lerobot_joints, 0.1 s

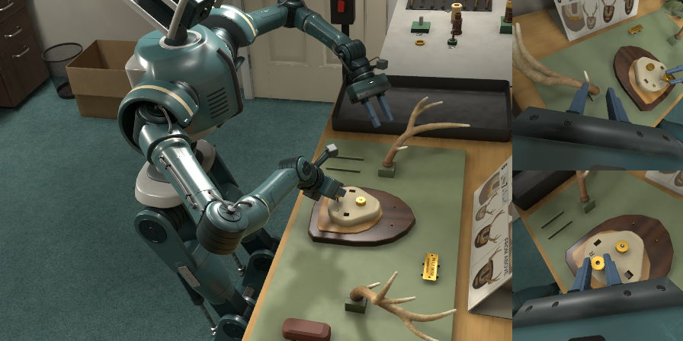R joints 71 44 -99 122 -137 38 33, 403 -17 104, 33 62 -71, 88 -48 0, 23. L joints 60 73 -72 117 -101 41 -1, 482 225 169, 49 -49 -72, -70 -71 1, 33. Torso joints 425. Base. Camera 682 -1246 1118, -30 75 -60, 95 30 -10
{"right_j1.pos": 70.7, "right_j2.pos": 44.5, "right_j3.pos": -99.3, "right_j4.pos": 122.2, "right_j5.pos": -136.8, "right_j6.pos": 37.9, "right_j7.pos": 32.7, "right_grip.pos": 21, "left_j1.pos": 60.2, "left_j2.pos": 72.5, "left_j3.pos": -71.6, "left_j4.pos": 117.0, "left_j5.pos": -101.1, "left_j6.pos": 40.8, "left_j7.pos": -1.3, "left_grip.pos": 30, "t1.pos": 424.6, "forward.pos": 0.0, "left.pos": 0.0, "turn_left.pos": 0.0}

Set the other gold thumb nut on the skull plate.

{"right_j1.pos": 69.9, "right_j2.pos": 44.5, "right_j3.pos": -99.4, "right_j4.pos": 121.6, "right_j5.pos": -137.4, "right_j6.pos": 37.3, "right_j7.pos": 32.5, "right_grip.pos": 1, "left_j1.pos": 60.2, "left_j2.pos": 72.5, "left_j3.pos": -71.6, "left_j4.pos": 117.0, "left_j5.pos": -101.2, "left_j6.pos": 40.8, "left_j7.pos": -1.3, "left_grip.pos": 30, "t1.pos": 424.6, "forward.pos": 0.0, "left.pos": 0.0, "turn_left.pos": 0.0}
